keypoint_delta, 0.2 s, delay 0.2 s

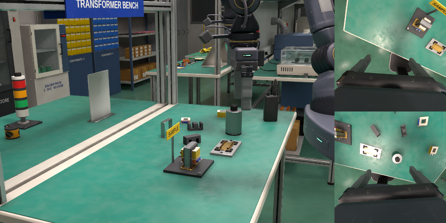R 221 166 1304, 0 100 0, 4 0 100, 110. L 170 191 861, 0 100 0, 4 0 100, 110. Base. Camera 429, -1 24 97, 100 2 0

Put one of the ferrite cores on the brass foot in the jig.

R475524520489500534511500466 L500500500500500500500500500 B500500500
